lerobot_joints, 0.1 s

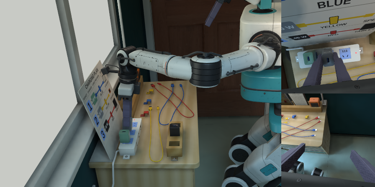R joints 118 81 -65 137 -65 95 -125, 326 -250 277, 46 23 -85, 19 -97 -16, 128. L joints 108 63 -107 89 93 -83 38, 513 412 83, 13 3 -99, 23 -97 -1, 28. Torso joints 236. Camera 34 1361 709, 36 -82 -44, -93 -35 -10
{"right_j1.pos": 117.5, "right_j2.pos": 80.9, "right_j3.pos": -64.6, "right_j4.pos": 136.8, "right_j5.pos": -64.7, "right_j6.pos": 94.9, "right_j7.pos": -124.9, "right_grip.pos": 100, "left_j1.pos": 107.7, "left_j2.pos": 63.5, "left_j3.pos": -107.2, "left_j4.pos": 89.3, "left_j5.pos": 93.0, "left_j6.pos": -83.1, "left_j7.pos": 37.9, "left_grip.pos": 22, "t1.pos": 236.1}

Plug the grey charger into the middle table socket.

{"right_j1.pos": 117.5, "right_j2.pos": 80.8, "right_j3.pos": -64.6, "right_j4.pos": 136.7, "right_j5.pos": -64.7, "right_j6.pos": 95.0, "right_j7.pos": -125.0, "right_grip.pos": 100, "left_j1.pos": 107.1, "left_j2.pos": 63.0, "left_j3.pos": -107.2, "left_j4.pos": 88.2, "left_j5.pos": 94.1, "left_j6.pos": -83.6, "left_j7.pos": 36.8, "left_grip.pos": 0, "t1.pos": 235.8}
